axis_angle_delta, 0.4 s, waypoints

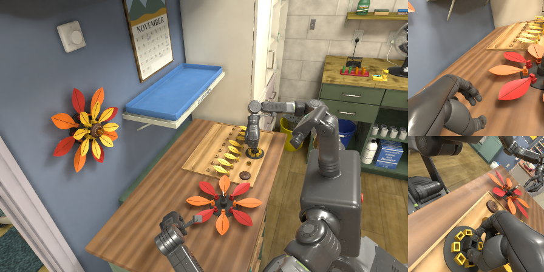R 420 -351 43, 0 0 -100, -24 97 0, 6, tips 15 32 124, 18 61 125, 6 44 67, -10 40 59, -21 40 53. L 533 248 63, -8 -37 -93, -78 60 -17, 26, tips 15 -26 124, 24 -68 126, 6 -67 125, -10 -40 66, -21 -39 60. Base. Camera 145 752 920, 38 -73 -57, -90 -42 -6

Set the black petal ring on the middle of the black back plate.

right position: 0.3 3.1 4.8; rotation: 0.01 -0.02 -1.00 2.9; gripper: 0.0; thumb: 0.4 2.1 -0.7; index: 0.2 -2.2 -0.9; middle: 0.0 0.0 -0.3; ring: 0.0 0.1 -0.2; little: 0.0 0.1 -0.2
left position: 0.0 0.0 0.0; gripper: 2.6; thumb: 0.0 0.0 0.0; index: 0.0 0.0 0.0; middle: 0.0 0.0 0.0; ring: 0.0 0.0 0.0; little: 0.0 0.0 0.0
base: 0.0 0.0 0.0
